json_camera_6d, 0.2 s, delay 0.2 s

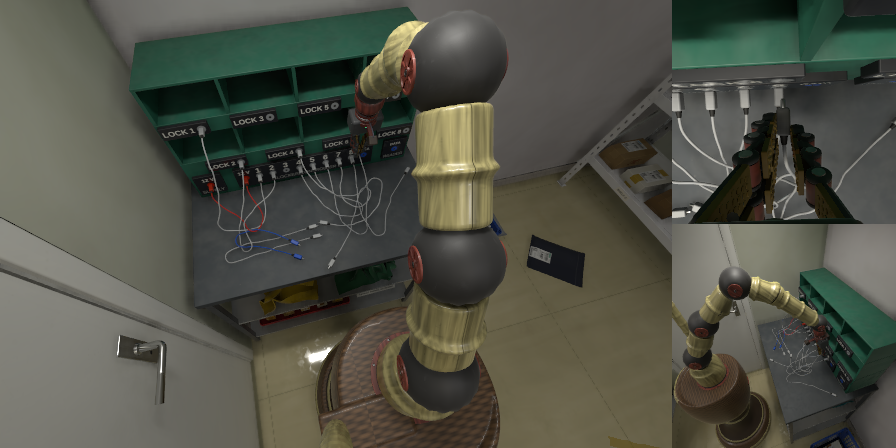R 75 -251 980, -5 30 95, 97 -22 12, 12. Base. Camera 1696, 0 -50 -87
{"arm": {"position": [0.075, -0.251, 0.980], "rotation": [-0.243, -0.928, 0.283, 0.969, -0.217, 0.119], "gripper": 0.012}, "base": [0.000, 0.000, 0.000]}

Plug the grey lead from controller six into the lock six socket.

{"arm": {"position": [0.074, -0.253, 0.981], "rotation": [-0.242, -0.929, 0.279, 0.969, -0.216, 0.120], "gripper": 0.000}, "base": [0.000, 0.000, 0.000]}
